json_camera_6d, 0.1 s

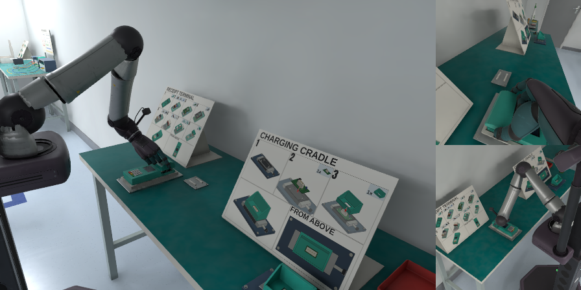R -218 66 1249, 40 69 60, 61 29 -74, 51, tips 15 3 125, 15 92 126, 7 45 62, -10 43 56, -22 41 51. Base. Camera 583, 0 -93 -37
{"arm": {"position": [-0.218, 0.066, 1.249], "rotation": [0.685, -0.662, 0.304, 0.610, 0.291, -0.737], "gripper": 0.051, "thumb": [0.015, 0.003, 0.125], "index": [0.015, 0.092, 0.126], "middle": [0.007, 0.045, 0.062], "ring": [-0.010, 0.043, 0.056], "little": [-0.022, 0.041, 0.051]}, "base": [0.000, 0.000, 0.000]}

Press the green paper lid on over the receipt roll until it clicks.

{"arm": {"position": [-0.219, 0.072, 1.250], "rotation": [0.684, -0.662, 0.305, 0.610, 0.291, -0.737], "gripper": 0.036, "thumb": [0.016, 0.025, 0.124], "index": [0.016, 0.070, 0.125], "middle": [0.007, 0.045, 0.062], "ring": [-0.010, 0.043, 0.056], "little": [-0.021, 0.041, 0.051]}, "base": [0.000, 0.000, 0.000]}
